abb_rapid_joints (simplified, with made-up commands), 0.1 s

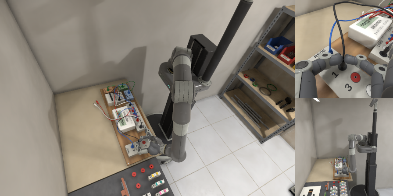R joints -55 73 11 93 -99 96 -128, 443 270 939, 58 -70 -42, -77 -63 0, 1, tips 0 -15 158, 30 108 170, 0 10 160, -30 108 170. Torso joints 961. Base. Camera 681 671 1952, -34 -55 -76, -90 41 11
MoveAbsJ [-54.7,73.4,11.4,93.4,-99.0,96.1,-128.4], v10, fine, tool0;
g_MoveTo 1.3;
Set_thumb [0.0,-14.8,157.9];
Set_index [30.3,108.1,169.9];
Set_middle [0.0,9.8,160.1];
Set_ring [-30.3,108.0,170.3];
Set_torso [960.7];
Set_base [0.0,0.0,0.0];

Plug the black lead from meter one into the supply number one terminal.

MoveAbsJ [-54.8,74.6,11.3,92.4,-99.0,95.6,-128.2], v60, fine, tool0;
g_MoveTo 0.4;
Set_thumb [0.0,-6.8,153.3];
Set_index [30.3,103.9,172.7];
Set_middle [0.0,-2.7,152.9];
Set_ring [-30.3,106.4,171.0];
Set_base [-0.2,0.0,0.0];
